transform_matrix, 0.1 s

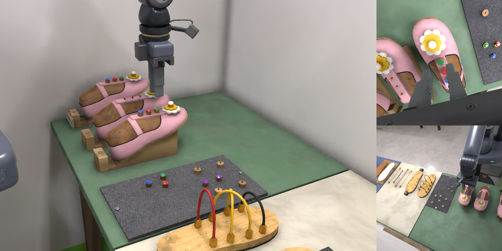R 496 -115 175, 2 0 -100, -36 -93 -1, 24. Camera -65 -781 508, 64 63 -44, 71 -70 2
matrix: 0.933 -0.359 0.015 0.496 -0.359 -0.933 0.004 -0.115 0.013 -0.009 -1.000 0.175; gripper: 0.024

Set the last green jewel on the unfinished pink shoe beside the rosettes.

matrix: 0.917 -0.398 0.008 0.468 -0.398 -0.917 -0.007 -0.155 0.010 0.003 -1.000 0.159
